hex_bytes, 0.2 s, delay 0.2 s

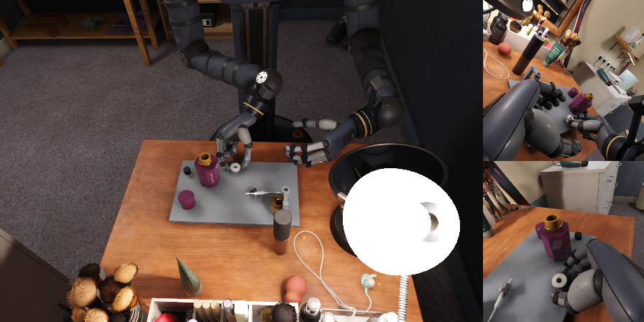R -52 648 506, 5 73 -69, -100 0 -8, 15, tips 15 25 124, 16 66 124, 6 44 73, -10 41 65, -21 39 59. L 93 564 519, -92 22 31, 32 0 95, 68, tips 15 -6 125, 21 -88 125, 4 -88 125, -12 -89 122, -27 -89 109. Camera 674, -4 78 62, 100 5 0

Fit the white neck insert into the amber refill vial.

800800800800800800E6B7FF8267F97FE7E67F78008008008008008008008008008008008008008008004B2800800800800800800800800800800800800800800800
